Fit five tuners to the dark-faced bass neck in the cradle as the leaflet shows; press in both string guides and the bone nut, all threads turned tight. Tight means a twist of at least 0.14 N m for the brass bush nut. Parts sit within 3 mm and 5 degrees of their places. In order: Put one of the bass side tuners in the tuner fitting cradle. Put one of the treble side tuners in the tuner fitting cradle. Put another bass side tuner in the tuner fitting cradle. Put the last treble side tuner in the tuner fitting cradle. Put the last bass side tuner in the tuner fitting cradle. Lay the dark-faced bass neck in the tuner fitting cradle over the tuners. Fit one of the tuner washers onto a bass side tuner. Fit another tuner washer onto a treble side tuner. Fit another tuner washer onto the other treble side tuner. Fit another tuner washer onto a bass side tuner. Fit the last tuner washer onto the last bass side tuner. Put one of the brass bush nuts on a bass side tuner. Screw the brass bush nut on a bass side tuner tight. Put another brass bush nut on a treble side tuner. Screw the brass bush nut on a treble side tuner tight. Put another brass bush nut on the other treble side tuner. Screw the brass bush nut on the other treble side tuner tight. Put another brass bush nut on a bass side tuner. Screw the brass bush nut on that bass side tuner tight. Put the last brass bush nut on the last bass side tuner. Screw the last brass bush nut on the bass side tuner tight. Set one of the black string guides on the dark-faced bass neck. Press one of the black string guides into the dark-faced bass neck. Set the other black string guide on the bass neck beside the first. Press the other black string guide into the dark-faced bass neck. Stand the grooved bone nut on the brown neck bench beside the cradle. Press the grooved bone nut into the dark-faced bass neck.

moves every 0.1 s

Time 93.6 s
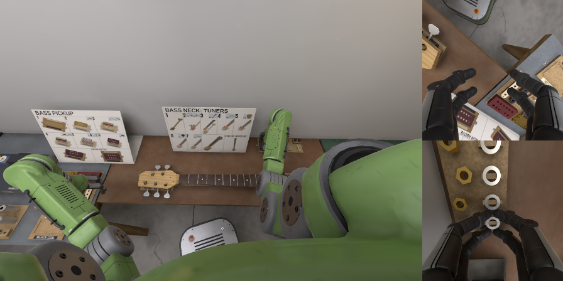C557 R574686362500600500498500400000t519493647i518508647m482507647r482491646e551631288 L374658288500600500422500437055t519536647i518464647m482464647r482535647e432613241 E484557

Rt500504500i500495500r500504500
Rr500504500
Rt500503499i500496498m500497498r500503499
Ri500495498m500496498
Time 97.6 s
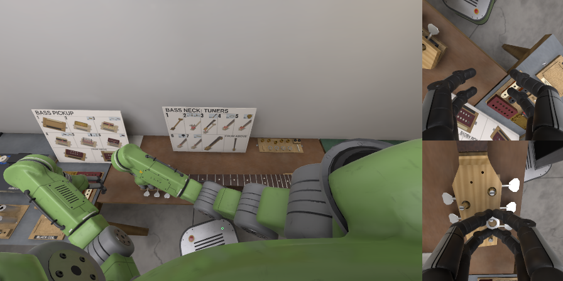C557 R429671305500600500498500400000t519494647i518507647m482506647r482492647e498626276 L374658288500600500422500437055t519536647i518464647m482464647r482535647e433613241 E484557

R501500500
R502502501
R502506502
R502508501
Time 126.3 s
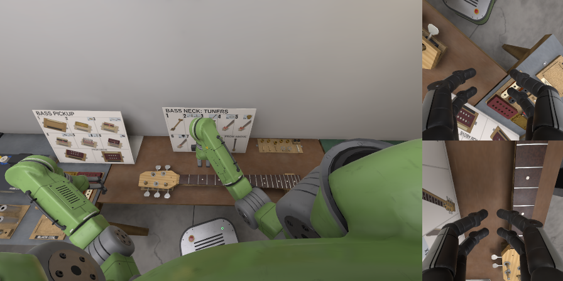C557 R489664330499600500498500400013t519485647i518515647m482515647r482485647e533627270 L374659288501600500422501437055t519536647i518464647m482464647r482535647e432614241 E484557

R564501512
R564501512
R564500512
R564500512
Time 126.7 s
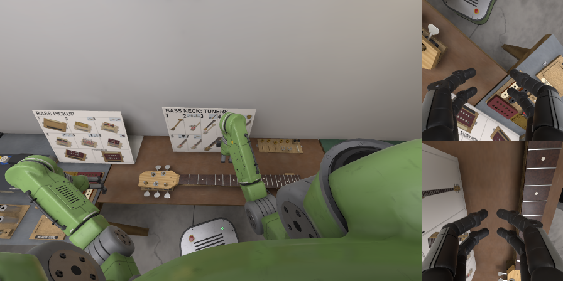C557 R519664336499600500498500400013t519485647i518515647m482515647r482485647e539626266 L374659288500600500422500437055t519536647i518464647m482464647r482535647e432614241 E484557

R563500513
R563501512
R564500512
R564501512
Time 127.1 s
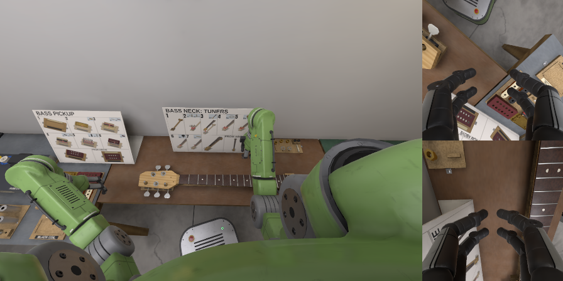C557 R545664341499600500498500400013t519485647i518515647m482515647r482485647e542624268 L374659288500600500422500437055t519536647i518464647m482464647r482535647e432614241 E484557

R563502513
R563503514
R562507515
R561511516
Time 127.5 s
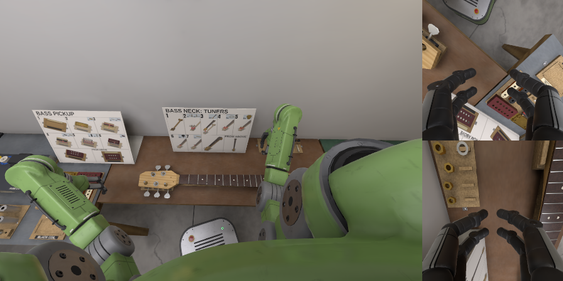C557 R571666348499600500498500400013t519485647i518515647m482515647r482485647e548623277 L374659288500600500422500437055t519536647i518464647m482464647r482535647e432614241 E484557

R559516519
R556520521
R549523521
R540525519
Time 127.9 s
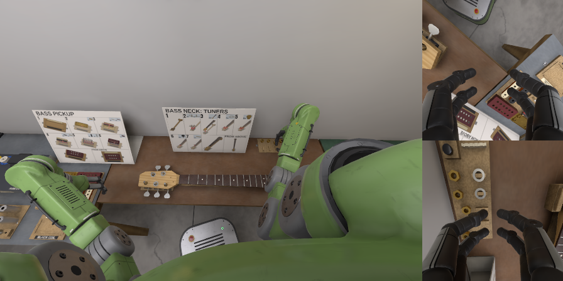C557 R593674356499600499498499400013t519485647i518515647m482515647r482485647e558622289 L374659288500600500422500437055t519536647i518464647m482464647r482535647e432614241 E484557

R528522515
R518517511
R509509506
hold
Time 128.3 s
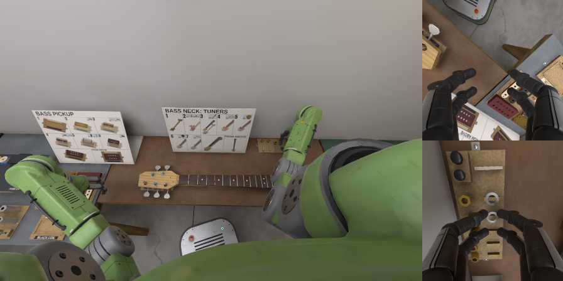C557 R602682361499600499498499400013t519485647i518515647m482515647r482485647e563621295 L374659288500600500422500437055t519536647i518464647m482464647r482535647e432614241 E484557

hold
hold
hold
hold
hold
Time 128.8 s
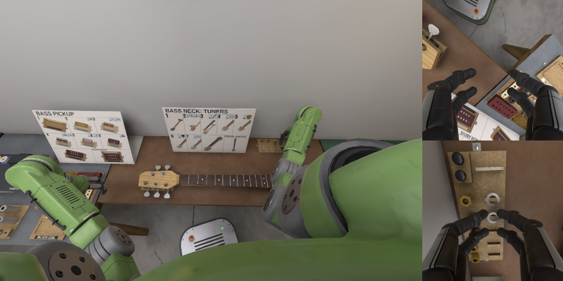C557 R602682362500600500498500400013t519485647i518515647m482515647r482485647e563621295 L374659288500600500422500437055t519536647i518464647m482464647r482535647e432614241 E484557

hold
R499499498
hold
hold
hold
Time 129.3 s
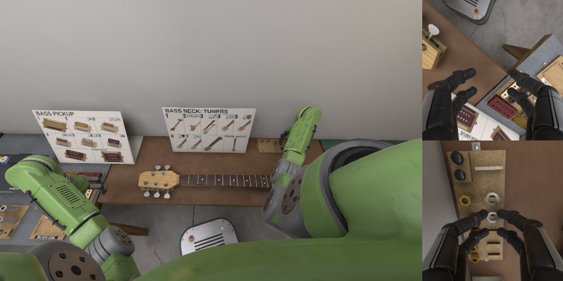C557 R602682361500600500498500400013t519485647i518515647m482515647r482485647e563621295 L374659288500600500422500437055t519536647i518464647m482464647r482535647e432614241 E484557

R500504500
R500509499
R500510499
R500509499
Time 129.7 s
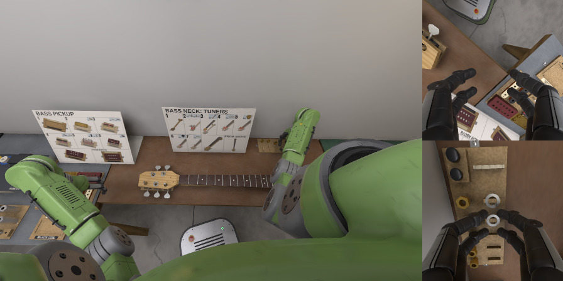C557 R602685361500600500498500400013t519485647i518515647m482515647r482485647e563622295 L374659288500600500422500437055t519536647i518464647m482464647r482535647e432614241 E484557

R500507499
R500504499
hold
R499500499
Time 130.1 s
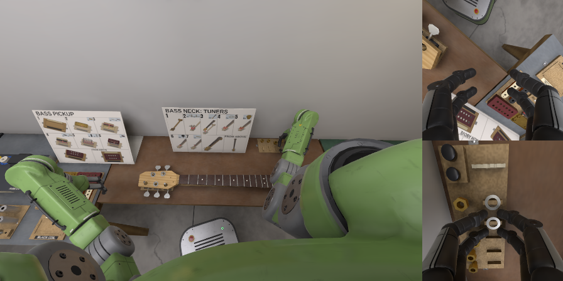C557 R602687361500600500498500400013t519485647i518515647m482515647r482485647e563622295 L374659288500600500422500437055t519536647i518464647m482464647r482535647e432614241 E484557

Rt500503500i500497500m500497500r500503500
Rt500505500i500495500m500495500r500505500
Rt500505500i500495500
Rt500505500i500494500m500495500r500505500
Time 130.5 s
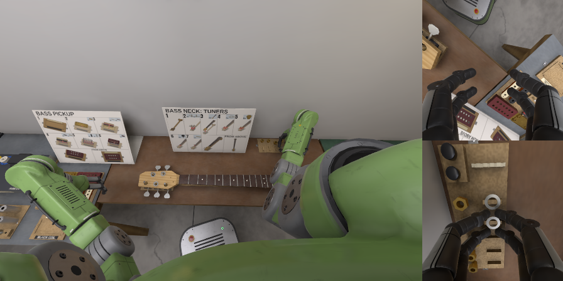C557 R602687362500600500498500400004t519490647i518511647m482511647r482489647e563623295 L374659288500600500422500437055t519536647i518464647m482464647r482535647e432614241 E484557

Rt500505500i500494500m500495500r500505500
Rt500505500i500495500m500495500r500505500
Rt500501499i500498499m500498499r500502499
Rt500502499i500496498m500497499r500503499
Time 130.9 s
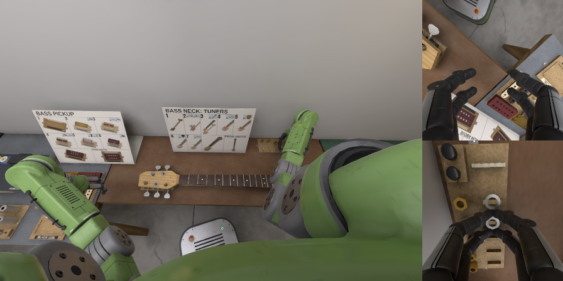C557 R602687362500600500498500400000t519493647i518507647m482507647r482493647e563623295 L374659288500600500422500437055t519536647i518464647m482464647r482535647e432614241 E484557

Rt500503499m500497499r500503499
Ri500496499
Rm500497499
R500498499
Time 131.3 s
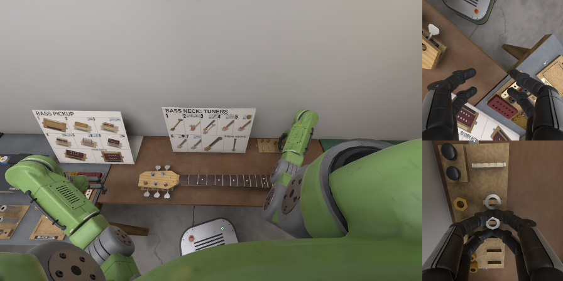C557 R602687362500600500498500400000t519494647i518507647m482507647r482493647e563623295 L374659288500600500422500437055t519536647i518464647m482464647r482535647e432614241 E484557

R500489499
R499478499
R497472498
R492472496
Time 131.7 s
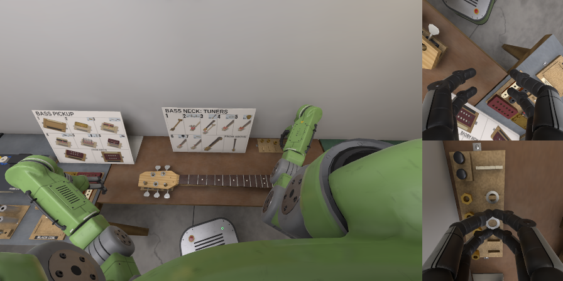C557 R601678361500600500498500400000t519494647i518507647m482507647r482493647e563621294 L374659288500600500422500437055t519536647i518464647m482464647r482535647e432614241 E484557

R483469494
R474466491
R461465488
R450468485
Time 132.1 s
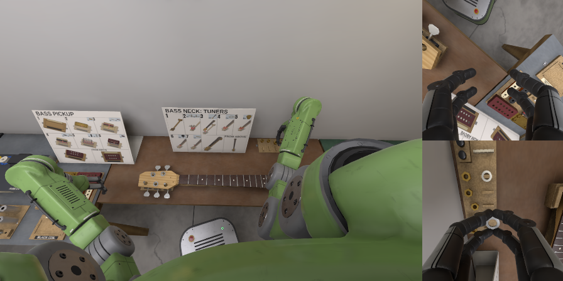C557 R588665357501600501498501400000t519494647i518507647m482507647r482493647e557620290 L374659288500600500422500437055t519536647i518464647m482464647r482535647e432614241 E484557

R442476482
R439484481
R437492481
R437496481
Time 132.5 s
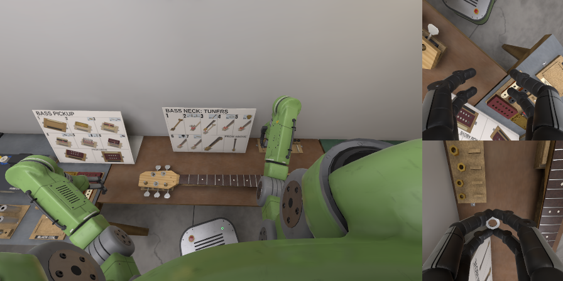C557 R563658350501600501498501400000t519494647i518507647m482507647r482493647e547620279 L374659288500600500422500437055t519536647i518464647m482464647r482535647e432614241 E484557

R437499480
R437501480
R437503480
R437503481
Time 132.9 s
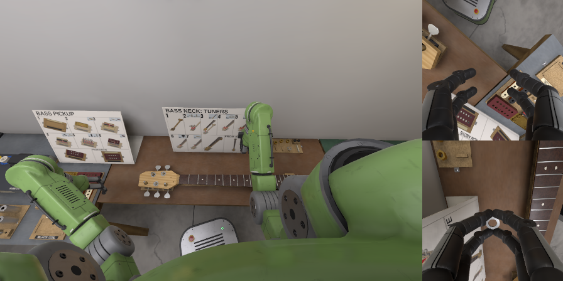C557 R539658343501600501498501400000t519494647i518507647m482507647r482493647e541622270 L374659288500600500422500437055t519536647i518464647m482464647r482535647e432614241 E484557

R436503481
R436503480
R437503480
R437503480
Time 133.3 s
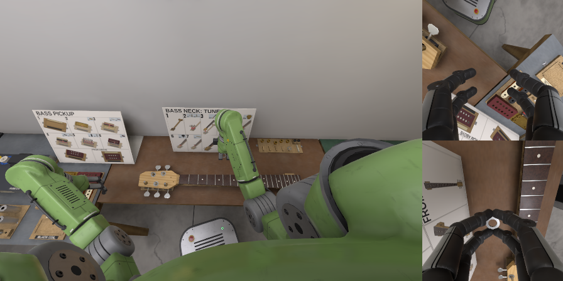C557 R509660334501600501498501400000t519494647i518507647m482507647r482493647e537624267 L374659288500600500422500437055t519536647i518464647m482464647r482535647e432614241 E484557

R437503480
R437502480
R437502481
R437502480
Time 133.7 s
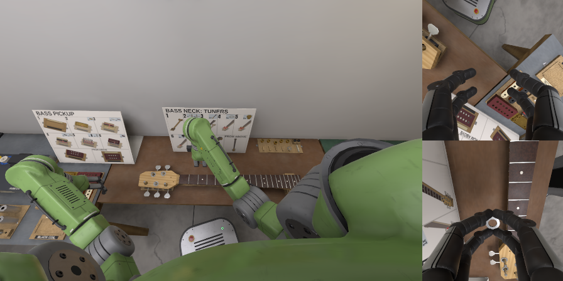C557 R482661326501600500498500400000t519494647i518507647m482507647r482493647e530626271 L374659288500600500422500437055t519536647i518464647m482464647r482535647e432614241 E484557

R437502480
R437502480
R437501481
R437501480
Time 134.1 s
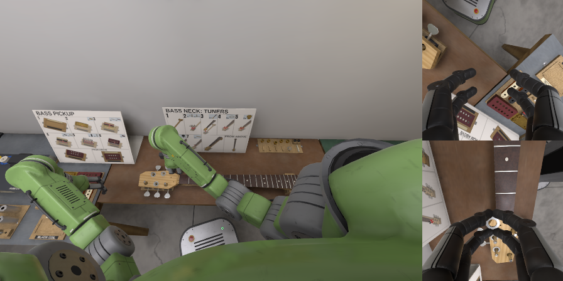C557 R456662319501600500498500400000t519494647i518507647m482507647r482493647e516626276 L374659288500600500422500437055t519536647i518464647m482464647r482535647e432614241 E484557

R437501480
R437501480
R440501481
R444502482
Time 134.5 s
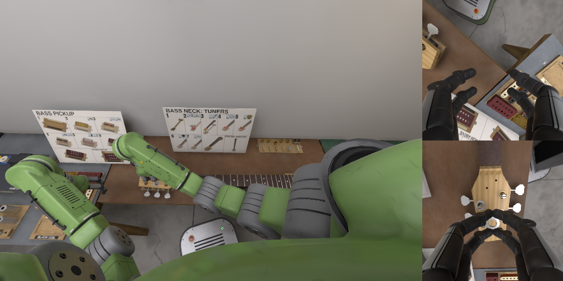C557 R430663311501600500498500400000t519494647i518507647m482507647r482493647e498622279 L374659288500600500422500437055t519536647i518464647m482464647r482535647e433614241 E484557

R455507485
R468512489
R482517493
R492519496
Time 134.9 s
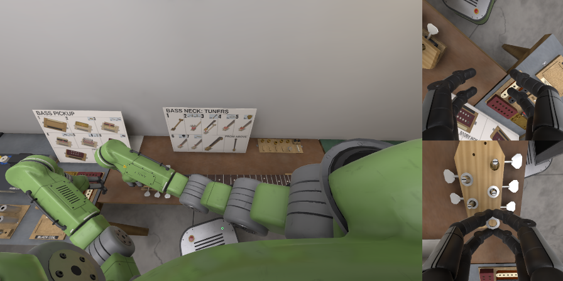C557 R418669307501600500498500400000t519494647i518507647m482507647r482493647e488618279 L374659288500600500422500437055t519536647i518464647m482464647r482535647e433614241 E484557

R499513498
hold
hold
hold
hold
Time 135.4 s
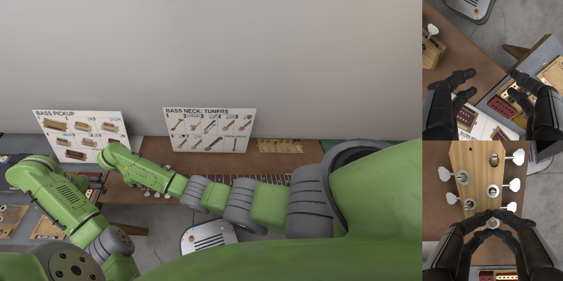C557 R417671307500600500498500400000t519494647i518507647m482507647r482493647e488618278 L374659288500600500422500437055t519536647i518464647m482464647r482535647e433614241 E484557

hold
hold
R503499499
hold
hold
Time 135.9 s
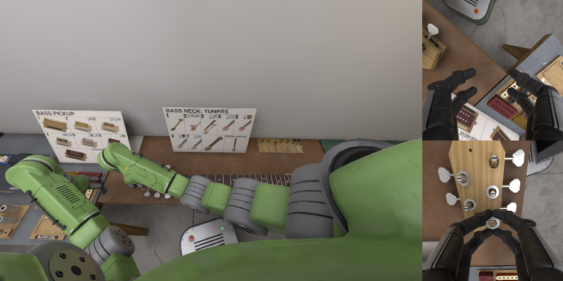C557 R417671307500600500498500400000t519494647i518507647m482507647r482493647e489619278 L374659288500600500422500437055t519536647i518464647m482464647r482535647e433614241 E484557

hold
R500503500
R500507501
R501509501
R501509500
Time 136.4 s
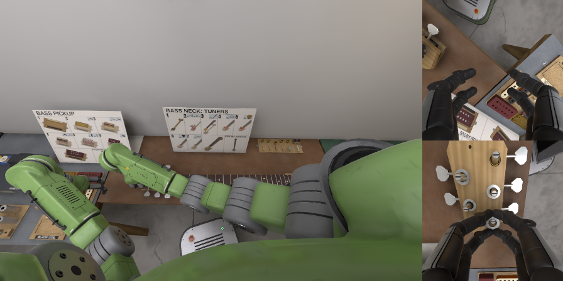C557 R417673307500600500498500400000t519494647i518507647m482507647r482493647e489619278 L374659288500600500422500437055t519536647i518464647m482464647r482535647e433614241 E484557

R502508499
R502506499
R501504499
R501503499
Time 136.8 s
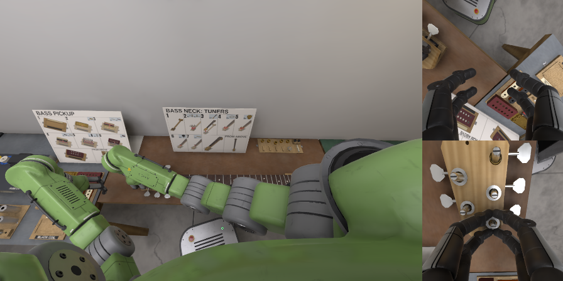C557 R417677307500600500498500400000t519494647i518507647m482507647r482493647e489619278 L374659288500600500422500437055t519536647i518464647m482464647r482535647e433614241 E484557

Rt500500499i500499499m500500499r500500499
Rt500495500i500504500m500504500r500495500
Rt500492500i500508500m500508500r500492500
Rt500493500
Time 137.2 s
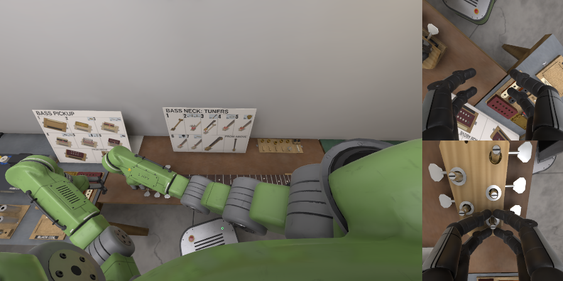C557 R417678307500600500498500400001t519491647i518508647m482509646r482491646e489619278 L374659288500600500422500437055t519536647i518464647m482464647r482535647e433614241 E484557

hold
Rt500498500
hold
Ri500501500
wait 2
